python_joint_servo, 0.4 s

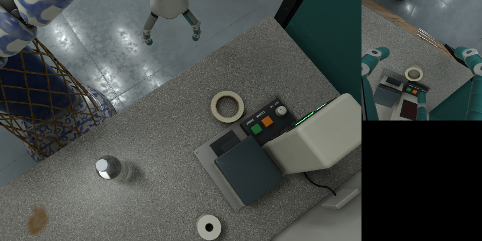R joints -39 37 -21 2 14 -38 -7, 362 563 287, 1 1 -100, -2 100 1, 121, tips 0 -68 146, 60 34 147, -60 34 147. Torso joints 600. Camera 715 348 939, -20 14 -97, 57 82 0
arm.servo_j([-0.689, 0.643, -0.362, 0.038, 0.241, -0.658, -0.114])
arm.gripper.move(0.121)
arm.move_thumb(0.000, -0.068, 0.146)
arm.move_index(0.060, 0.034, 0.147)
arm.move_middle(-0.060, 0.034, 0.147)
torso.move(0.600)

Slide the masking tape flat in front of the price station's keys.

arm.servo_j([-0.869, 0.621, -0.259, -0.013, 0.044, -0.553, -0.310])
arm.gripper.move(0.099)
arm.move_thumb(0.000, -0.065, 0.147)
arm.move_index(0.057, 0.032, 0.147)
arm.move_middle(-0.056, 0.032, 0.147)
